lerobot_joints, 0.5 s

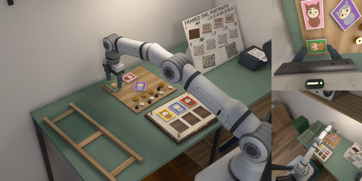R joints -10 66 36 0 78 94, 800 133 39, 0 0 -100, -99 -11 0, 77. Torso joints 508. Base. Camera -319 810 1032, 63 -46 -63, -58 -81 0
{"j1.pos": -10.1, "j2.pos": 66.5, "j3.pos": 35.6, "j4.pos": 0.2, "j5.pos": 78.0, "j6.pos": 93.8, "grip.pos": 70, "t1.pos": 507.8, "forward.pos": 0.0, "left.pos": 0.0, "turn_left.pos": 0.0}

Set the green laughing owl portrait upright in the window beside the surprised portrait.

{"j1.pos": -10.1, "j2.pos": 67.0, "j3.pos": 36.6, "j4.pos": 0.2, "j5.pos": 76.4, "j6.pos": 93.7, "grip.pos": 70, "t1.pos": 507.8, "forward.pos": 0.1, "left.pos": 0.0, "turn_left.pos": 0.0}
